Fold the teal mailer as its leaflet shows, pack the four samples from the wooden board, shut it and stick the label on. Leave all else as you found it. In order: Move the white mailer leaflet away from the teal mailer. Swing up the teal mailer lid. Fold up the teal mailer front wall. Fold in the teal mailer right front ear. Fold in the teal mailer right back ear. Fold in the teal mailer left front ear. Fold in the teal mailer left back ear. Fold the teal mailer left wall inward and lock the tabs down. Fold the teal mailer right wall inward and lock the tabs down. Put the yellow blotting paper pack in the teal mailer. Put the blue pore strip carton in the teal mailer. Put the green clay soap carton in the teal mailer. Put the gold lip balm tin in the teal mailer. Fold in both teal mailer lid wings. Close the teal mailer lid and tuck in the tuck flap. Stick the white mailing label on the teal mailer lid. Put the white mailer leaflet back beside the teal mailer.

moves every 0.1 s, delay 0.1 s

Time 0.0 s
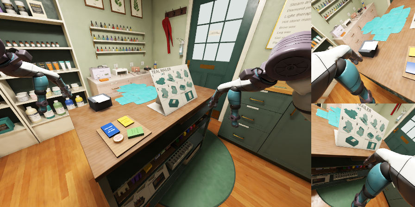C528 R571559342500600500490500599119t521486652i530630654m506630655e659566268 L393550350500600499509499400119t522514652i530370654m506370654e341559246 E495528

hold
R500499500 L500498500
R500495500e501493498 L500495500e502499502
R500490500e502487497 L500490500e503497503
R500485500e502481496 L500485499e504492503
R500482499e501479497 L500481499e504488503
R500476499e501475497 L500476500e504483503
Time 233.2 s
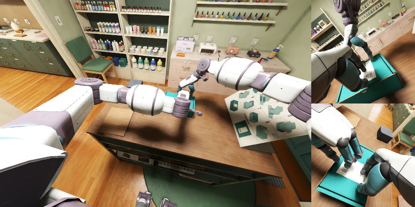C548 R557638391517597485406520528030t522533653i530583655m506583654e628557301 L547637369509594533476534409022t521464653i529421655m505421654e421584345 E514549

hold
R491505497502499499500 L488491494t500502500i500498499m500498500e488492500
R483504492504499498500 L476481488e477487499
R480504484504499498500 L466475487t500505500i500495500m500495500e468484497
R484505478502500499500m500514503 L463478490t500502500i500498500m500498500e465486494
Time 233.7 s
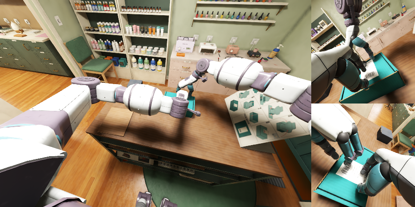C549 R553638389518598490406521528031t522533653i530583655m505586656e629555299 L541632366509594533476534409026t521465653i529419654m505419654e413580344 E514549

R490506474m501512503 L461482497t500504500i500496500m500496500e460485491
R493506473m501510502 L461485505t500501500i500498500m500499500e458483489
R494507473m501507502 L461489511t500505500i500495500m500495500e456483486
R495507474m501504502 L460490514t500502500i500498500m500498500e456483484
R501506476m501503502 L459490514t500505500i500496500m500496500e457483481
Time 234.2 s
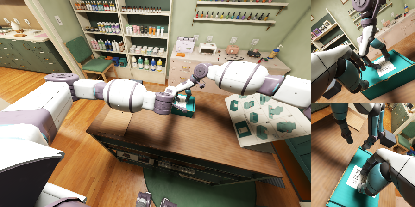C549 R549638378518598492406520529034t522533653i530583655m505591656e636554294 L522624367509594533476534409036t521470653i529414654m505414654e393572338 E514549

R509506479m501501501 L459491514t500502500i500499500m500499500e457483480
R518506485m501500501 L461491514t501505500i500496500m500496500e459483478
R523505492m501499501 L461491515t501501500i500499500m500498500e460483476
R522505504m501498501 L461490516t500504500i500495500m500495500e461482474
R517505515498500499500m500497500 L461491516t500501500i500498500m501498500e463483474
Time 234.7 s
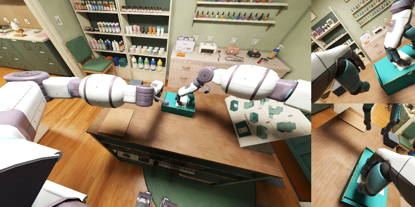C549 R555639371518598492406519529033t522533653i530583655m507589656e642554288 L502619374509594533476534409044t522474653i529410654m505410654e373564326 E514549

R511504523m499497500 L460492515t500505500i500495500m501496500e465484472
R508503526 L459493515t500502500i500499500m500499500e466484471
R508502526m499501501 L459491515t500505500i500496500m500496500e468483470
R508502525 L460491514t500502500i500499500m500499500
R509502525e486500514 L461491514t500505500i500496500m500496500
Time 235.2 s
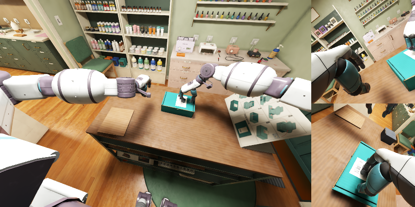C549 R559639382518598491406520528029t522533653i530583654m506582655e636555293 L482614381508594533476534409054t521479653i530405654m506405654e357555311 E514549

R508501525t500498500i500502500m500505501 L461491515t500501500i500499500m500499500
R507496516t500497500i500503500m500507501 L460492516500500499500t500504500i500496500m500496500
R505490506t500499500i500501500m500505501 L462493514t500506500i500493500m500493500
R506484499t500496500i500504500m499507500 L475495508t500510500i500490500m500490500
R506482498t500499500i500501500m500500499 L490497502t500509500i500492500m500492500
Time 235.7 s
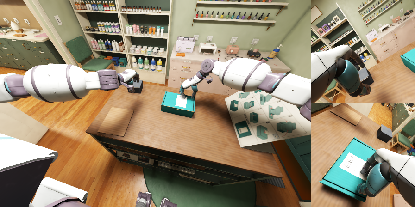C549 R563636389519598490406521528035t521531653i530585655m506588656e634554295 L462610388509594533476534409066t521485653i530398654m506398654e346550297 E514549

R506485497t500495500i500505500m500502499 Li500495500m500495500
R505487498
R503491500
hold
hold
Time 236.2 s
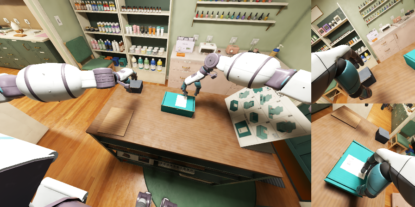C549 R565629389519598491406521528044t521526653i530590655m506590655e635551294 L461609388509594533476534409080t521492653i530392654m506392654e345550297 E514549

hold
hold
hold
hold
L501501500
R500501499
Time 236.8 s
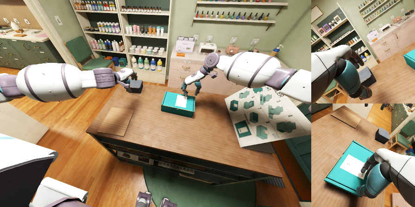C549 R565629389519598490406521528044t521526653i530591655m506590655e635551295 L462609388509594533476534409080t521492653i530392654m506392654e346550297 E514549

hold
hold
hold
R521478492499514499500e518481484
R541456484498529498500e533465466
R555439479498538497500e540456453
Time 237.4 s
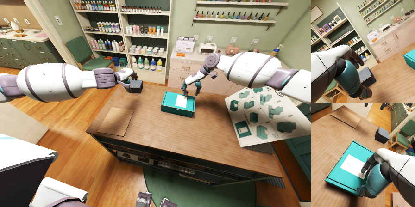C549 R570624386519597487411523539044t521526653i530591655m506591655e642544287 L462610387509594533476534409080t521492653i530392654m506392654e346550296 E514549

R554441475497539498500e534462453
R554445476496540498500e530466455
R553444479496540497500e525467456
R552444480496539497500e520469459
R553443479497539497500e517471460
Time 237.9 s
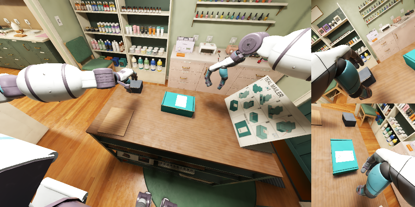C549 R596595375509596472456529585044t521526653i530591655m506591655e656527265 L462610388509594533476534409080t521492653i530392654m506392654e346550297 E514549

R555449478496539497500e514477463
R558457478496540498500e512483465
R559469479496540499500e510488469
R560482480496540500500e509494471 L500501500
R559494482495539501500e508500475
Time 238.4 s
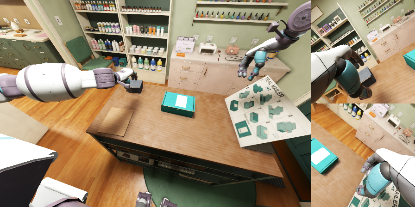C549 R624574364489594467521534592044t521526653i530591655m506591655e663520248 L462609388509594533476534409080t521492653i530392654m506392654e346550297 E514549

R558500484496539502500e507502477
R556509484496539503500e506505481
R555514483496539503500e506507482
R554516483497539503500e505507484
R553518484497539503500e504506487
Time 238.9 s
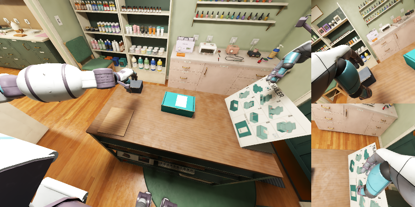C549 R651576356464591478571542556044t521526653i530591655m506591655e666523237 L462610388509594533476534409080t521492653i530392654m506392654e346550297 E514549

R554517484497540503500
R554517483496539503500
R555520482496539503500
R553518483497537503500
R535513489498524502500
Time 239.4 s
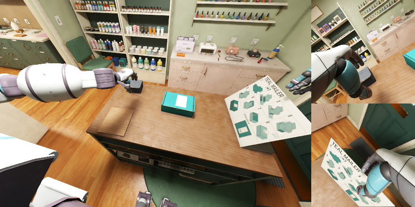C549 R677585349451587503587549497044t521526653i530591655m506591655e668527232 L462610388509594533476534409080t521492653i530392654m506392654e346550297 E514549

R514505495499510500500
hold
R498500501
hold
hold
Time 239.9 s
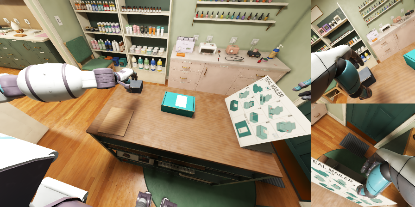C549 R684587347452587510585549483044t521526653i530591655m506591655e669528232 L462610388509594533476534409080t521492653i530392654m506392654e346550297 E514549

R496510502t500503500i500498500m500498500e500498502
R490520503t500505500m500499500
R486526504t501515498i500491499m500495499
R485524505t500502500i500498500m500497500
R486524505t500501500i500496500m500495500
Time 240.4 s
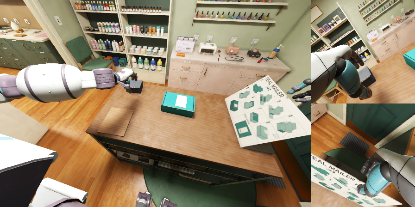C549 R679594348452587510585549483031t522535653i530585654m506588654e668528232 L462609387509594533476534409080t521492653i530392654m506392654e345550297 E514549

R487524504t500499500m500500501
R492515503t501510498i500493499m500498499
Rt500500501i500499500m500498500
R500500500t500504499i500496499m500496499
Rt499496501i500501500m500500501
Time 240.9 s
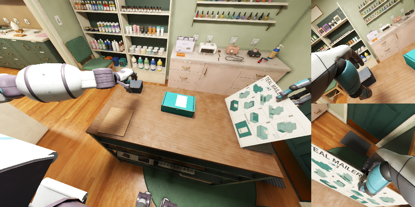C549 R675602349452587510585549483025t522537653i530581654m506584654e668530233 L462609387509594533476534409080t521492653i530392654m506392654e345550297 E514549

Rt499501500i500497500m500498500
Rt499501501i500498501m500496500
Rm500495500
Rt500504500i500496500m500495500
Rt500504500i500495500m500496500
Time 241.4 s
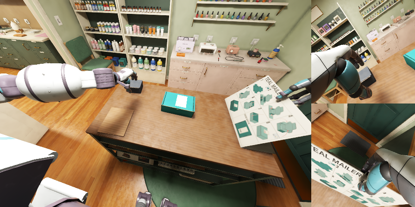C549 R675602349452587510585549483020t521538653i530579655m506579654e668530233 L462609387509594533476534409080t521492653i530392654m506392654e346550297 E514549

Rt500504500i500495500m500495500
Rt500504500i500496500m500495500
Rt500504500i500495500m500495500
Rt500504500i500495500m500495500
Rt500504500i500495500m500495500
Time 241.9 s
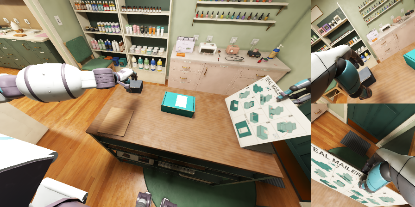C549 R675602349452587510585549483007t521544653i530571655m506572655e668530233 L462609388509594533476534409080t521492653i530392654m506392654e346550297 E514549

Rt500504500i500501500m500501500
Rt500504500
Rt500504500
Rt500505498i500494498m500496499
Rt502516493i500485495m500492497
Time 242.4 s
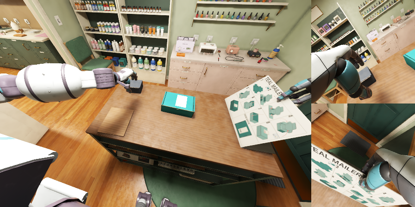C549 R675602349452587510585549483002t522550653i530572655m506572655e668530233 L462609388509594533476534409080t521492653i530392654m506392654e346550297 E514549

Rt503527487i499478491m501488495
Rt504530486i499479491m501489495
hold
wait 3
R499498500
hold
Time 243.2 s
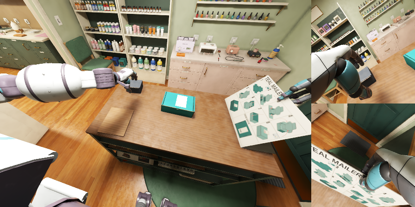C549 R675602349452587510585549483000t521551652i529568654m506569654e668530233 L462609387509594533476534409080t521492653i530392654m506392654e345550297 E514549

hold
hold
R500496499
R500491499
R500485500
R500483500
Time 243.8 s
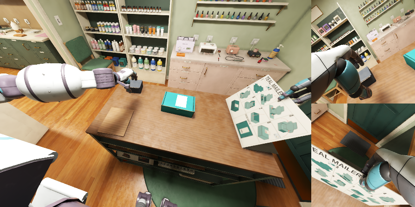C549 R675599349452587510585549483000t521551652i529568654m506569654e668530232 L462609387509594533476534409080t521492653i530392654m506392654e345550297 E514549

R500487500
hold
R500498500
R500499500500499501500
Re499495501
